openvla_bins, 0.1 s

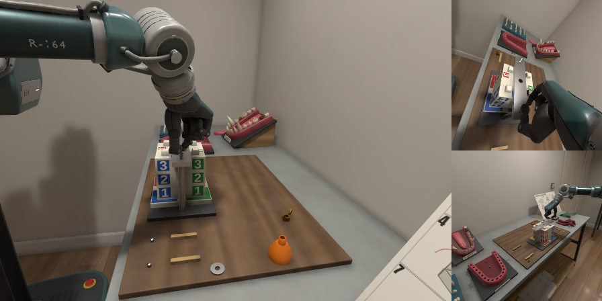R -88 4 476, -5 94 33, 23 -31 92, 9, tips 18 30 107, 18 62 108, 6 45 63, -10 43 56, -22 42 51. Camera 1151, 5 -94 -34

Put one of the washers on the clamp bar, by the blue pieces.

128 129 129 128 129 127 0 128 128 128 128 128 128 128 128 128 128 128 128 128 128 128
